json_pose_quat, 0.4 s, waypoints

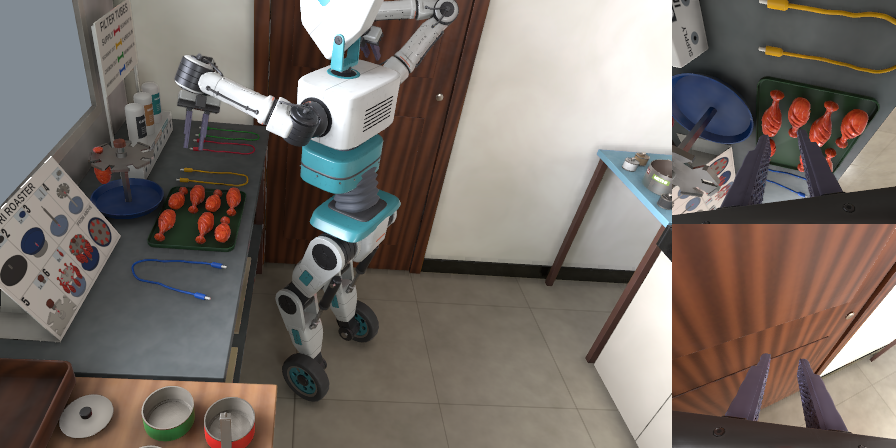R 219 -446 1199, 5 -70 -71, -100 -6 -1, 36. L 447 269 989, -23 47 -85, -63 -74 -23, 35. Base. Camera -715 1309 1793, 41 -71 -58, -83 -55 10
{"right": {"position": [0.219, -0.446, 1.199], "rotation": [0.260, 0.672, -0.634, 0.280], "gripper": 0.036}, "left": {"position": [0.447, 0.269, 0.989], "rotation": [0.192, -0.914, 0.304, 0.190], "gripper": 0.035}, "base": [0.000, 0.000, 0.000]}

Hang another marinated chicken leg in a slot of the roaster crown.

{"left": {"position": [0.359, 0.251, 0.897], "rotation": [0.198, -0.799, 0.438, 0.363]}}
